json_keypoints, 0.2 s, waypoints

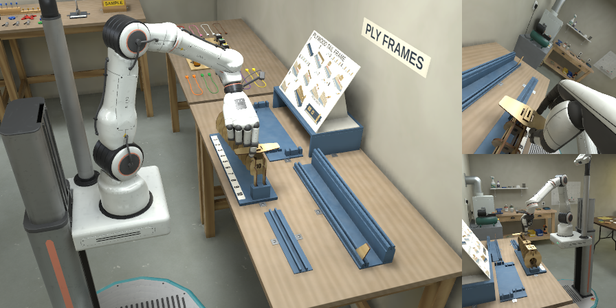R 491 74 194, 4 -2 -100, 1 -100 2, 22, tips 21 38 176, 21 97 178, 9 64 89, -15 61 79, -31 60 72. Base. Camera 101 -1164 1051, 21 80 -56, 97 -26 0
{"arm": {"points": [485.7, 75.8, 313.9, 490.7, 94.5, 193.6, 490.9, 52.9, 194.4], "thumb": [20.8, 37.8, 176.0], "index": [21.4, 97.4, 177.6], "middle": [9.1, 64.0, 89.0], "ring": [-14.7, 60.9, 79.5], "little": [-31.4, 59.6, 72.2]}, "base": [0.0, 0.0, 0.000]}

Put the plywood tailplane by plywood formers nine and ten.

{"arm": {"points": [484.3, 78.4, 307.3, 490.5, 88.4, 187.1, 490.4, 61.9, 187.8], "thumb": [21.5, 49.8, 173.1], "index": [23.1, 84.8, 174.8], "middle": [9.2, 64.1, 88.9], "ring": [-15.0, 61.4, 79.1], "little": [-30.7, 59.5, 72.2]}}
